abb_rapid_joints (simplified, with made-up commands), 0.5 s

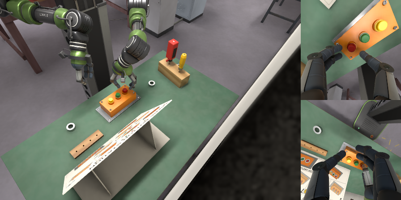R joints -22 -44 139 -39 -86 -103, 223 -239 1031, 0 0 -100, -57 82 0, 24, tips 0 -21 145, 12 20 147, -12 20 147. L joints -45 2 93 39 -95 93, 317 -104 955, 2 2 -100, -71 -70 -3, 42, tips 0 30 145, 12 -29 147, -12 -29 147. Torso joints 816. Base. Camera 777 -469 1604, -38 48 -79, 73 68 6
T_ROB_R: MoveAbsJ [-22.2,-44.3,139.2,-39.0,-85.9,-102.6], v10, fine, tool0;
T_ROB_R: g_MoveTo 23.8;
T_ROB_R: Set_thumb [0.0,-20.9,145.4];
T_ROB_R: Set_index [11.5,19.8,146.7];
T_ROB_R: Set_middle [-11.5,20.3,146.6];
T_ROB_L: MoveAbsJ [-44.6,2.3,93.3,38.7,-94.9,93.0], v10, fine, tool0;
T_ROB_L: g_MoveTo 41.8;
T_ROB_L: Set_thumb [0.0,30.2,145.3];
T_ROB_L: Set_index [11.5,-28.8,146.5];
T_ROB_L: Set_middle [-11.5,-28.6,146.5];
Set_torso [815.8];
Set_base [0.0,0.0,0.0];

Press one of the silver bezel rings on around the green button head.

T_ROB_R: MoveAbsJ [-22.2,-44.3,139.2,-39.0,-85.8,-102.7], v10, fine, tool0;
T_ROB_R: g_MoveTo 23.9;
T_ROB_R: Set_thumb [0.0,-20.4,145.4];
T_ROB_R: Set_index [11.5,19.5,146.7];
T_ROB_R: Set_middle [-11.5,21.0,146.7];
T_ROB_L: MoveAbsJ [-27.5,-4.9,96.7,38.2,-105.4,74.3], v300, fine, tool0;
T_ROB_L: g_MoveTo 50.3;
T_ROB_L: Set_thumb [0.0,34.3,145.1];
T_ROB_L: Set_index [11.5,-32.5,146.4];
T_ROB_L: Set_middle [-11.5,-32.3,146.3];
Set_base [-0.1,0.0,0.0];
